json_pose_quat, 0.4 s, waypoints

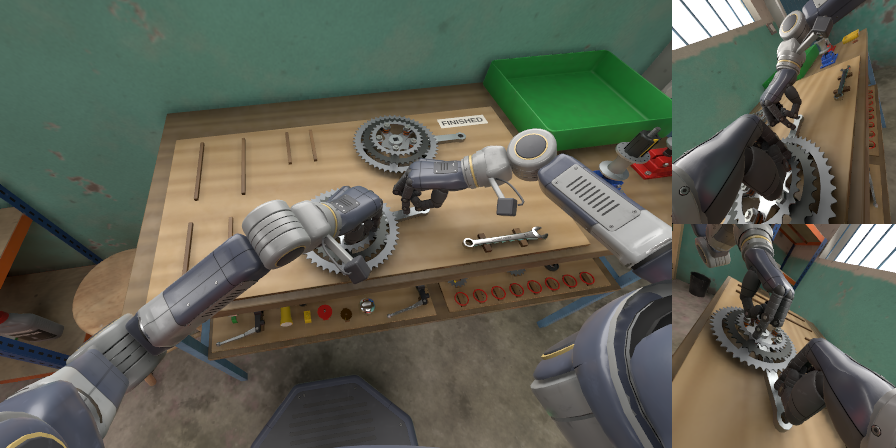R 457 -206 31, 4 35 -94, 37 87 34, 0, tips 21 44 81, 19 38 120, 6 44 74, -10 40 66, -23 39 60. L 403 -124 52, 14 -31 -94, -61 72 -33, 0, tips 21 -45 80, 16 -53 126, 6 -44 74, -10 -40 67, -22 -39 60. Base. Camera 101 -12 537, 55 -8 -83, -15 -99 0
{"right": {"position": [0.457, -0.206, 0.031], "rotation": [0.012, -0.190, -0.966, -0.176], "gripper": 0.000, "thumb": [0.021, 0.044, 0.081], "index": [0.019, 0.038, 0.120], "middle": [0.006, 0.044, 0.074], "ring": [-0.010, 0.040, 0.066], "little": [-0.023, 0.039, 0.060]}, "left": {"position": [0.403, -0.124, 0.052], "rotation": [0.013, -0.334, 0.926, -0.174], "gripper": 0.000, "thumb": [0.021, -0.045, 0.080], "index": [0.016, -0.053, 0.126], "middle": [0.006, -0.044, 0.074], "ring": [-0.010, -0.040, 0.067], "little": [-0.022, -0.039, 0.060]}, "base": [0.000, 0.000, 0.000]}

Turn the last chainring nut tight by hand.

{"right": {"position": [0.457, -0.206, 0.020], "rotation": [0.012, -0.190, -0.967, -0.173], "index": [0.017, 0.043, 0.122], "middle": [0.006, 0.044, 0.075], "little": [-0.022, 0.039, 0.060]}, "left": {"position": [0.419, -0.104, 0.050], "rotation": [0.013, -0.335, 0.926, -0.173], "thumb": [0.021, -0.045, 0.081], "index": [0.018, -0.047, 0.123], "ring": [-0.010, -0.040, 0.066], "little": [-0.022, -0.038, 0.060]}}
